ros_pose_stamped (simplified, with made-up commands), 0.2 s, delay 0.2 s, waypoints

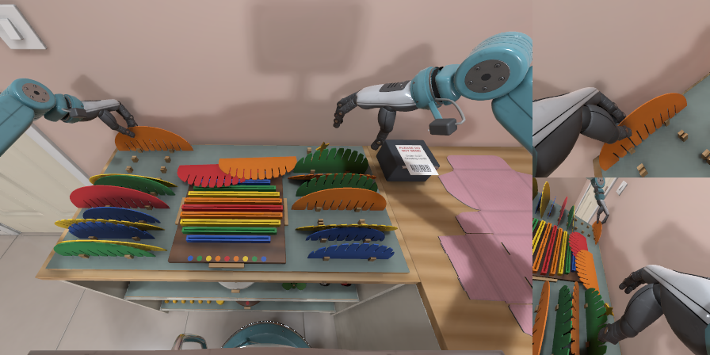R 526 -202 212, 12 6 -99, 66 74 13, 80, tips 15 -1 124, 21 93 125, 4 95 125. L 661 404 103, 4 -32 -95, -99 13 -8, 0, tips 15 -39 125, 21 -55 126, 4 -53 125. Base. Head 0 52. Camera 154 0 526, 62 0 -79, 0 -100 0
right_pose: {position: {x: 0.5265, y: -0.2016, z: 0.2120}, orientation: {x: 0.359, y: 0.931, z: 0.050, w: 0.046}}
right_gripper: {position: 0.0801}
right_thumb: {thumb_x: 0.0153, thumb_y: -0.0008, thumb_z: 0.1244}
right_index: {index_x: 0.0212, index_y: 0.0933, index_z: 0.1253}
right_middle: {middle_x: 0.0045, middle_y: 0.0953, middle_z: 0.1251}
left_pose: {position: {x: 0.6606, y: 0.4038, z: 0.1029}, orientation: {x: 0.646, y: -0.746, z: 0.133, w: 0.091}}
left_gripper: {position: 0.0000}
left_thumb: {thumb_x: 0.0146, thumb_y: -0.0393, thumb_z: 0.1248}
left_index: {index_x: 0.0206, index_y: -0.0552, index_z: 0.1258}
left_middle: {middle_x: 0.0036, middle_y: -0.0531, middle_z: 0.1251}
base: {forward: 0.0000, left: 0.0000, turn_left: 0.000}
head: {pan: -0.001, tilt: 0.908}

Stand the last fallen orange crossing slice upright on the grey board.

right_pose: {position: {x: 0.5812, y: -0.1350, z: 0.1792}, orientation: {x: 0.242, y: 0.967, z: 0.027, w: 0.077}}
right_gripper: {position: 0.0663}
right_thumb: {thumb_x: 0.0154, thumb_y: 0.0060, thumb_z: 0.1248}
right_index: {index_x: 0.0212, index_y: 0.0875, index_z: 0.1257}
right_middle: {middle_x: 0.0045, middle_y: 0.0903, middle_z: 0.1251}
left_pose: {position: {x: 0.6352, y: 0.4042, z: 0.1492}, orientation: {x: 0.616, y: -0.775, z: 0.121, w: 0.073}}
left_gripper: {position: 0.0185}
left_thumb: {thumb_x: 0.0147, thumb_y: -0.0297, thumb_z: 0.1246}
left_index: {index_x: 0.0207, index_y: -0.0670, index_z: 0.1250}
left_middle: {middle_x: 0.0037, middle_y: -0.0649, middle_z: 0.1250}
base: {forward: 0.0000, left: 0.0006, turn_left: 0.000}
head: {pan: -0.003, tilt: 0.907}
